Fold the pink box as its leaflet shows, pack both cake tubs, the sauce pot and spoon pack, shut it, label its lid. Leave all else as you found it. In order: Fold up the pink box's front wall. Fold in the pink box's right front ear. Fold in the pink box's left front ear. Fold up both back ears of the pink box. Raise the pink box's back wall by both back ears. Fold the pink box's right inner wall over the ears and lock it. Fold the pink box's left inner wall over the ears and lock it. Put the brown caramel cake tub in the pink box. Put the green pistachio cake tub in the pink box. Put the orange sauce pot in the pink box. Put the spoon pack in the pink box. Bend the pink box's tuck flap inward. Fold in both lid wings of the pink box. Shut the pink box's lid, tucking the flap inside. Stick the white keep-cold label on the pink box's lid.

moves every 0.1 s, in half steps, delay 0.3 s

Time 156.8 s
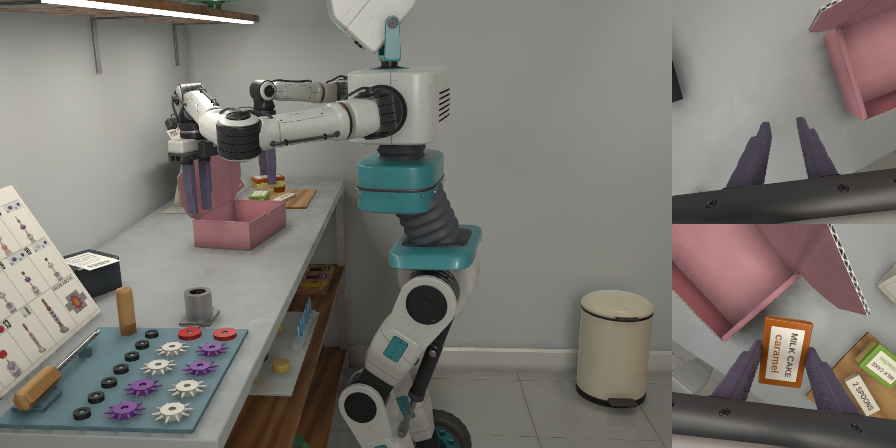C515 R446601748501600500462500592058e504540794 L417596646500600500553500585036e453544582

R450502391499542502500
R450502391499540502500
R450502392499538502500
R453510400499536502500
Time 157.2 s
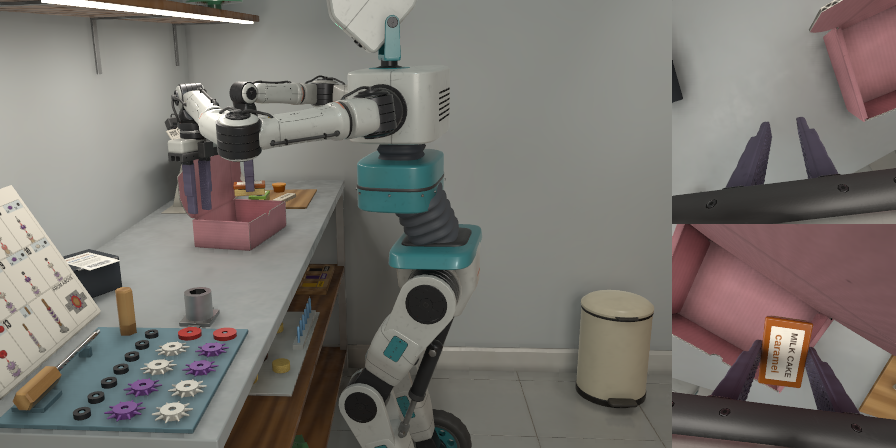C515 R435601724501600500492500600058e489539775 L417597646500600500553500585036e453544582

R466534429499528502500
R478560457499516502500
R488580482499508502500e499532476
R497588497
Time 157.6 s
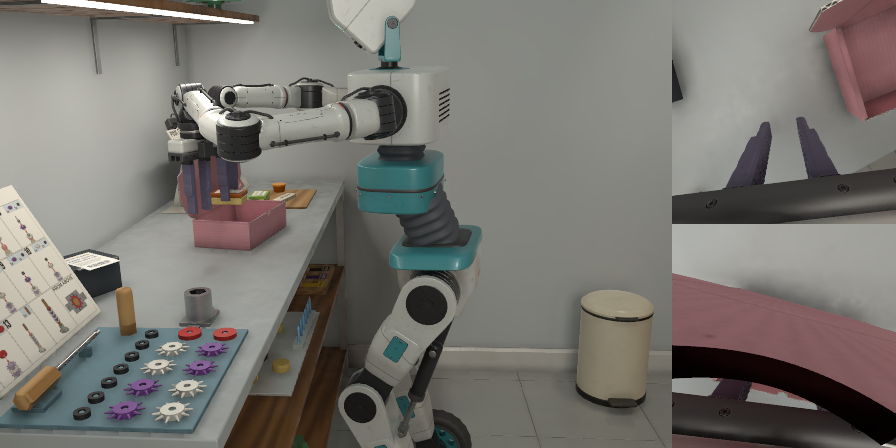C515 R424602700501600500522500598058e479539750 L417596646500600500553500585036e453545582

R499572502
R499552502499498502507
R500526500
R499508502500500500500
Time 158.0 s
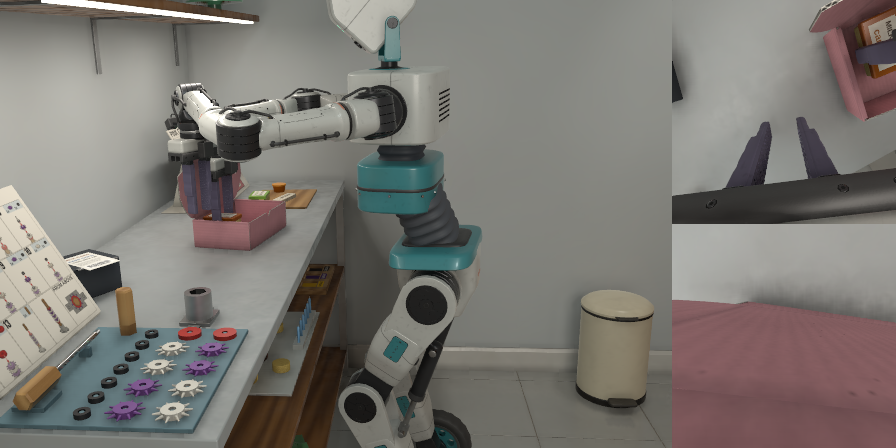C515 R422618694501600500530500595058e478546742 L417597646500600500553500585036e453544582

hold
R500498500
hold
hold
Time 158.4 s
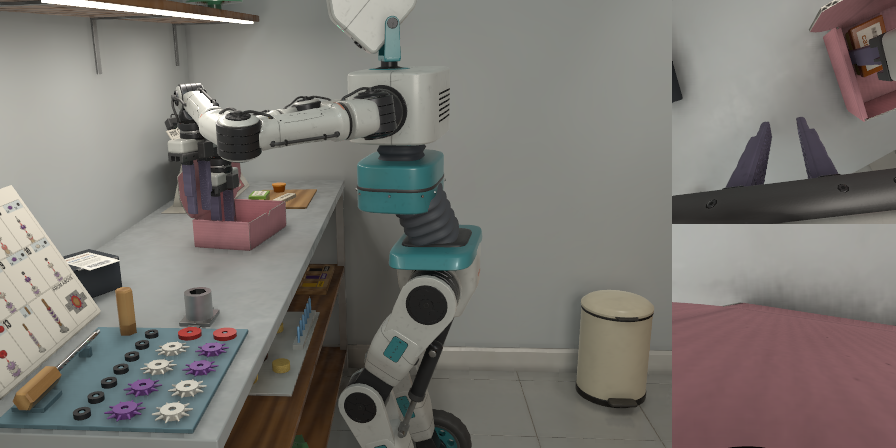C515 R421625694500600500529500596058e479550742 L417597646500600500553500585036e453544582

R500500500
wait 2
R500450500
R501400503
R506392511500496500500
R514412525500490500500e501452535
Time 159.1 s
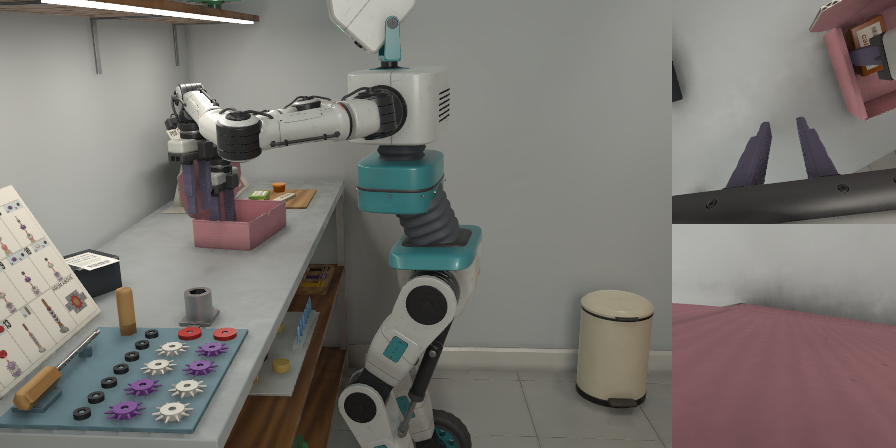C515 R421625694500600500529500596065e479550742 L417597646500600500553500585036e453544582

R528444556500476500500e513468572
R542474585501464498503e525490600
R549492601499460497500e533502607
R549496605499458497500e546502608
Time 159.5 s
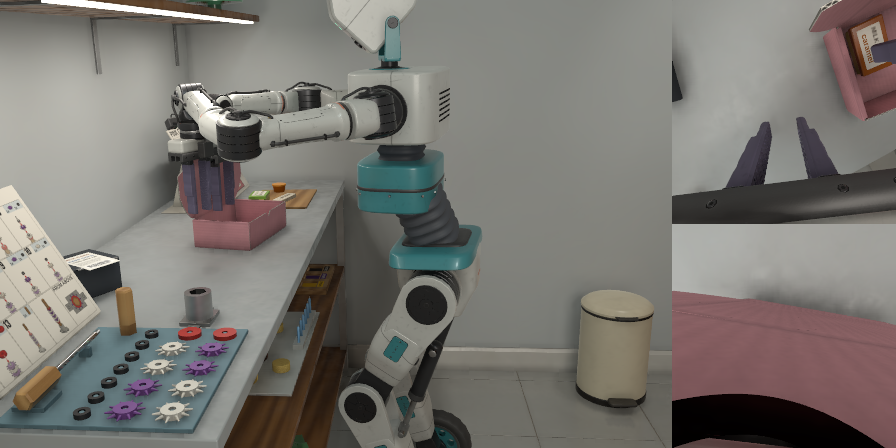C515 R423604697499600500526500597065e479540748 L417596646500600500553500585036e453544582

R553498606501456498500e551498599
R553498606501456498500
R549498605501456498500
R545498605501454498500
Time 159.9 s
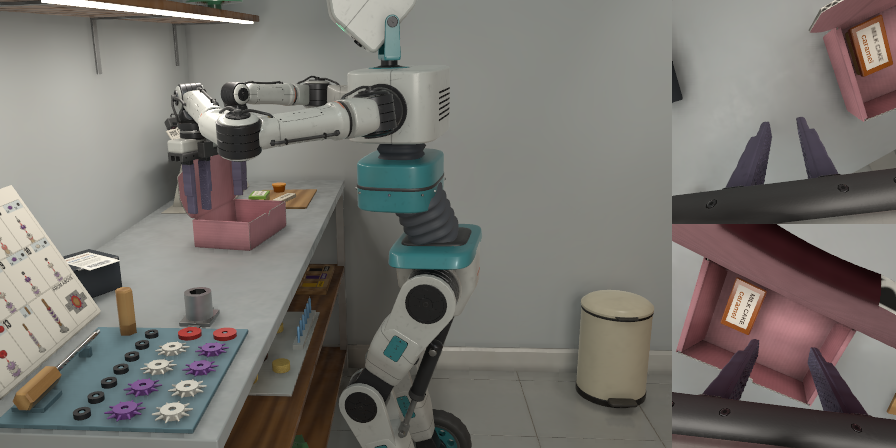C515 R433600718499600499497501600068e486538771 L417596646500600500553500585036e453544582

R531502607501452498500
R517504605501450498500
R502506606503448499500e544498536
R487508604503444499500e533496526
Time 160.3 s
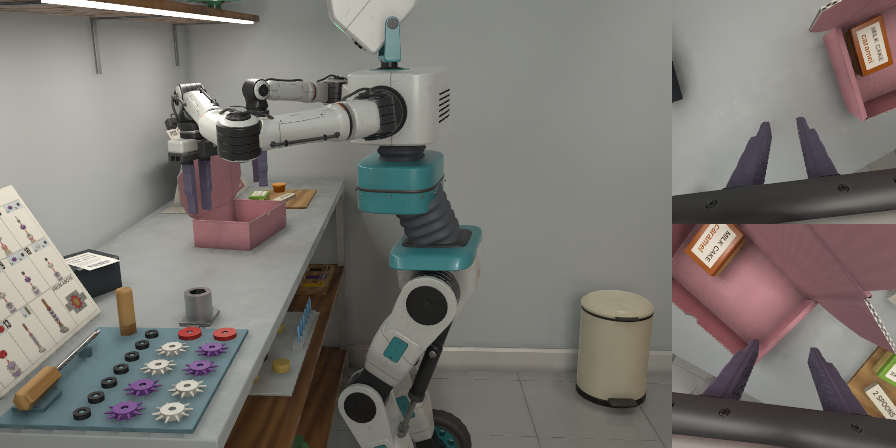C515 R444599741499600499463500593068e501539791 L417596646500600500553500585036e453545582

R474512606500442500500e518500514
R468514605500440500500
R465514607502440501500
R463514606504440501500
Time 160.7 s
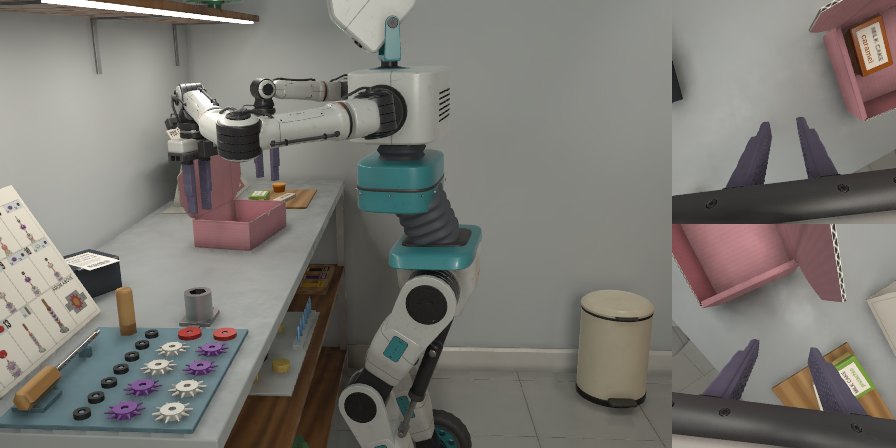C515 R444600765500600500429500571068e511539799 L417596646500600500553500585036e453544582

R463514606502438501500
R467514597502442501500
R479510559501464503500
R491504518
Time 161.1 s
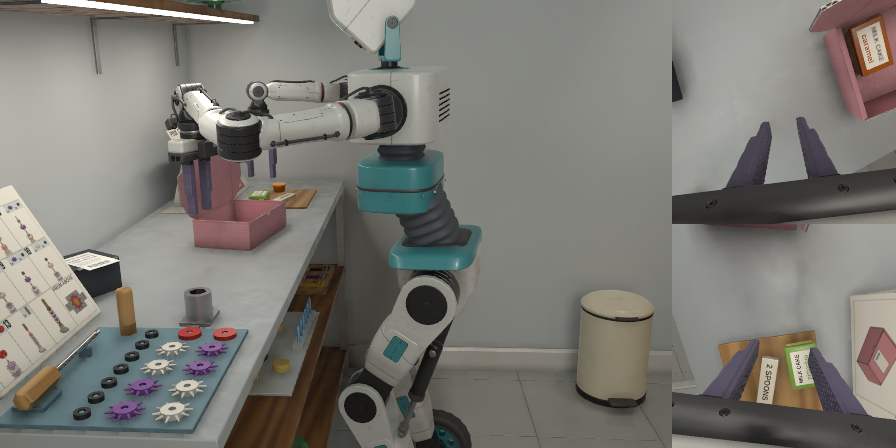C515 R437603788501600499405501533068e511540799 L417597646500600500553500585036e453544582

hold
hold
hold
hold
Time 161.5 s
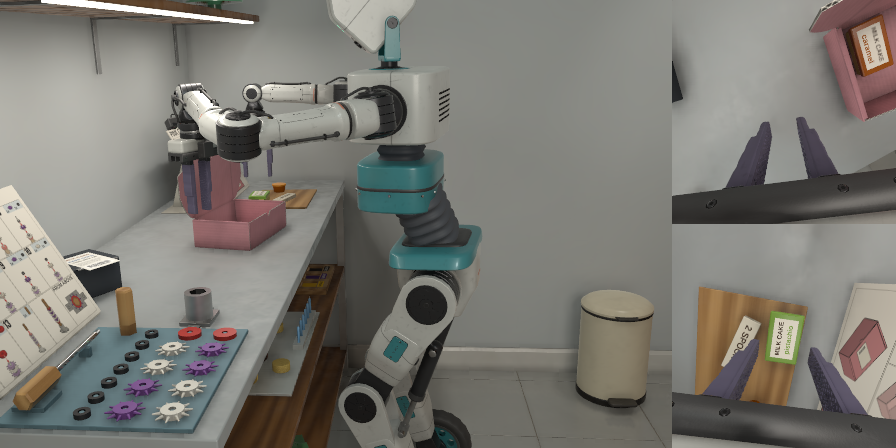C515 R433606802500600499400500505068e507541797 L417597646500600500553500585036e453544582

R499530502
R499560504
R499566502500498500500e501522498
R499556502
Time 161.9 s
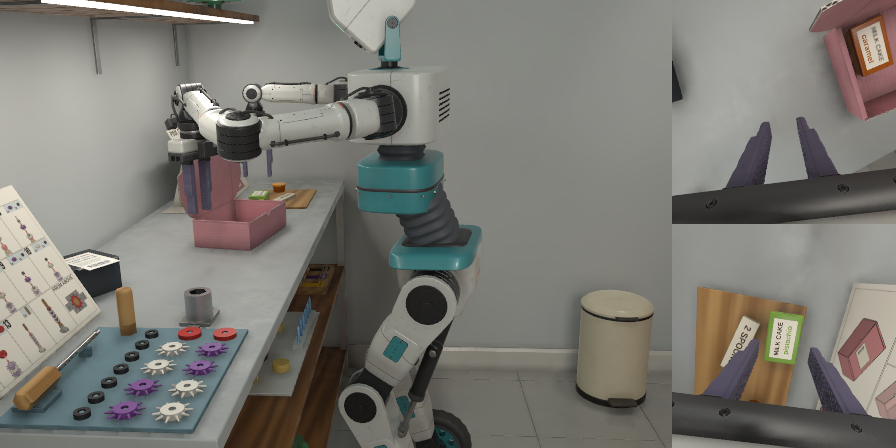C515 R432606802500600499400500505068e507541797 L417597646500600500553500585036e453544582

R500548500
R500542500
R500524500
hold
